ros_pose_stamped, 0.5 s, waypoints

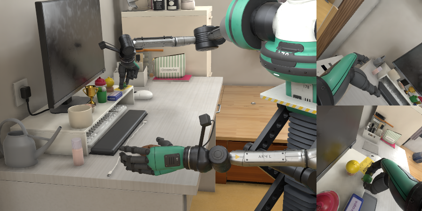R 293 -708 123, 16 -13 -98, -68 -73 -1, 23, tips 15 27 124, 24 63 125, 6 67 125, -10 40 58, -21 40 53. L 547 -114 114, 4 -100 -7, -100 -4 0, 96, tips 15 12 123, 21 -106 124, 4 -106 125, -13 -107 122, -28 -104 102. Camera 1020 734 534, -51 -81 -30, -84 54 -4
right_pose: {position: {x: 0.2926, y: -0.7082, z: 0.1232}, orientation: {x: 0.925, y: -0.364, z: 0.099, w: 0.034}}
right_gripper: {position: 0.0232}
right_thumb: {thumb_x: 0.0153, thumb_y: 0.0269, thumb_z: 0.1242}
right_index: {index_x: 0.0238, index_y: 0.0634, index_z: 0.1252}
right_middle: {middle_x: 0.0065, middle_y: 0.0666, middle_z: 0.1254}
right_ring: {ring_x: -0.0096, ring_y: 0.0404, ring_z: 0.0582}
right_little: {little_x: -0.0211, little_y: 0.0397, little_z: 0.0528}
left_pose: {position: {x: 0.5471, y: -0.1142, z: 0.1139}, orientation: {x: 0.528, y: -0.508, z: 0.491, w: 0.472}}
left_gripper: {position: 0.0960}
left_thumb: {thumb_x: 0.0151, thumb_y: 0.0120, thumb_z: 0.1231}
left_index: {index_x: 0.0211, index_y: -0.1057, index_z: 0.1242}
left_middle: {middle_x: 0.0040, middle_y: -0.1062, middle_z: 0.1253}
left_ring: {ring_x: -0.0125, ring_y: -0.1069, ring_z: 0.1216}
left_little: {little_x: -0.0281, little_y: -0.1044, little_z: 0.1022}

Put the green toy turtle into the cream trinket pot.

right_pose: {position: {x: 0.3255, y: -0.6598, z: 0.1600}, orientation: {x: 0.937, y: -0.330, z: 0.106, w: 0.036}}
right_gripper: {position: 0.0081}
right_thumb: {thumb_x: 0.0156, thumb_y: 0.0356, thumb_z: 0.1221}
right_index: {index_x: 0.0235, index_y: 0.0589, index_z: 0.1240}
right_middle: {middle_x: 0.0063, middle_y: 0.0618, middle_z: 0.1240}
right_ring: {ring_x: -0.0106, ring_y: 0.0421, ring_z: 0.0559}
right_little: {little_x: -0.0211, little_y: 0.0408, little_z: 0.0518}
left_pose: {position: {x: 0.5471, y: -0.1140, z: 0.1139}, orientation: {x: 0.528, y: -0.508, z: 0.491, w: 0.472}}
